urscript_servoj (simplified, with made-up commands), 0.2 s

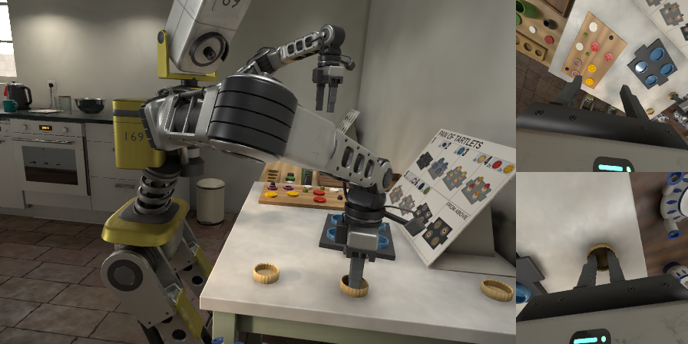R joints 106 60 -123 109 -88 70 -118, 411 -288 19, 0 0 -100, -26 -97 0, 21. L joints 133 42 -105 92 -58 103 -116, 419 207 311, 0 0 -100, 26 -97 0, 70. Torso joints 378. Base. Camera 219 -833 362, 0 97 -25, 100 1 5
right: servoj([1.8569, 1.0407, -2.1482, 1.9019, -1.5388, 1.2152, -2.0635])
right: rq_move(207)
left: servoj([2.3138, 0.7378, -1.8369, 1.6118, -1.0173, 1.7958, -2.0171])
left: rq_move(93)
set_torso([0.378])
set_base([0.000, 0.000, 0.0000])

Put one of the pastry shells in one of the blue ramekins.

right: servoj([1.8620, 1.0425, -2.1457, 1.9040, -1.5351, 1.2213, -2.0644])
right: rq_move(202)
